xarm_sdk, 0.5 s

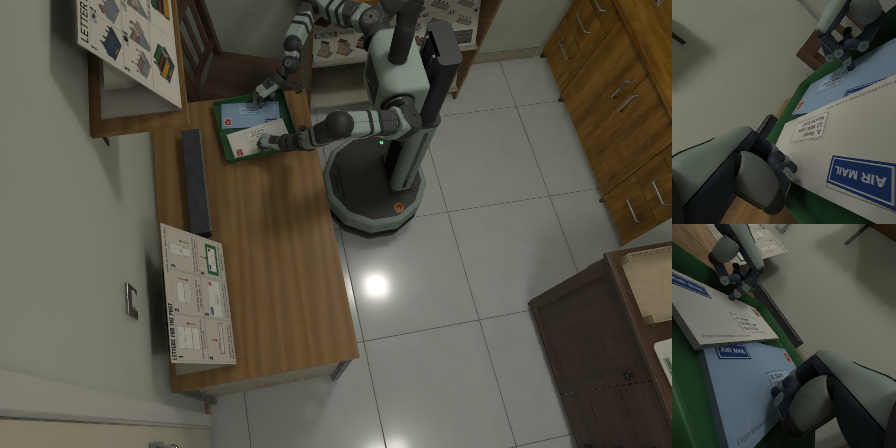R 525 -97 840, 32 16 -93, 85 38 36, 0, tips 17 37 68, 14 42 105, 5 37 63, -9 34 56. L 542 90 844, 31 -14 -94, -85 41 -34, 0, tips 18 -37 67, 14 -41 105, 5 -37 62, -8 -33 56. Base. Camera 597 1106 2589, -14 -35 -93, -98 20 7
right.set_servo_cartesian([525.4, -96.9, 839.8, 158.9, -0.5, 114.5])
right.set_gripper_position(0)
right.move_thumb(17.4, 36.7, 67.7)
right.move_index(14.3, 41.6, 104.9)
right.move_middle(5.0, 36.7, 62.7)
right.move_ring(-8.7, 34.1, 56.0)
left.set_servo_cartesian([541.7, 89.6, 843.9, -159.9, 0.6, -115.6])
left.set_gripper_position(0)
left.move_thumb(17.9, -37.0, 67.5)
left.move_index(14.4, -41.1, 104.7)
left.move_middle(4.9, -36.5, 62.2)
left.move_ring(-8.1, -33.3, 55.5)
base.move(0.0, 0.0, 0.0)

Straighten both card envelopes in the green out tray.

right.set_servo_cartesian([522.4, -113.7, 833.0, 159.7, -0.2, 114.4])
right.set_gripper_position(1)
right.move_thumb(17.7, 36.6, 67.6)
right.move_index(13.4, 43.6, 105.0)
right.move_middle(5.1, 36.1, 62.6)
right.move_ring(-8.7, 34.1, 55.8)
left.set_servo_cartesian([542.3, 89.3, 843.5, -159.9, 0.6, -115.6])
left.move_thumb(17.9, -37.6, 67.1)
left.move_index(14.5, -37.9, 104.2)
left.move_middle(4.8, -36.0, 62.9)
left.move_ring(-8.1, -33.3, 55.4)
base.move(-0.1, 0.0, 0.0)
